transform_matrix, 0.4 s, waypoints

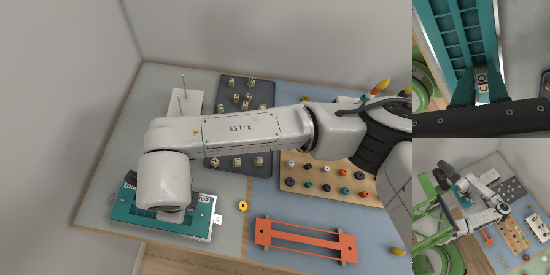R 551 280 843, 0 1 -100, 100 1 0, 23. Base. Head 11 64. Camera 503 207 1350, 43 8 -90, 19 -98 0
matrix: -0.012 1.000 -0.004 0.551 1.000 0.012 0.009 0.280 0.009 -0.003 -1.000 0.843; gripper: 0.023
base: 0.000 0.000 0.000
head: 0.190 1.122

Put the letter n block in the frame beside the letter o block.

matrix: 0.023 1.000 -0.003 0.553 1.000 -0.023 0.009 0.280 0.009 -0.003 -1.000 0.860; gripper: 0.030
head: 0.193 1.120
